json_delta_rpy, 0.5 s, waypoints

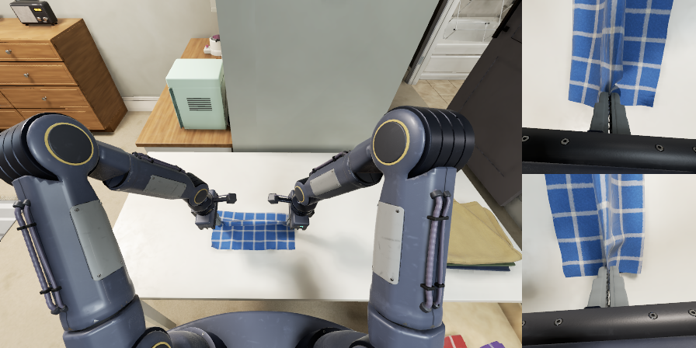R 460 -97 872, 15 14 -98, 99 -1 16, 2. L 460 148 872, 15 -14 -98, -99 1 -15, 2. Base. Head 0 49. Camera 52 1 1577, 66 0 -75, 0 -100 0

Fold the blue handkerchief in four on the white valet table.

{"right": {"position": {"x": -38.0, "y": 0.2, "z": -34.4}, "rotation": {"roll": -0.2, "pitch": -4.0, "yaw": 0.2}, "grip": 0.00}, "left": {"position": {"x": -37.5, "y": 2.0, "z": -33.9}, "rotation": {"roll": 0.2, "pitch": -3.9, "yaw": -0.1}, "grip": 0.00}}
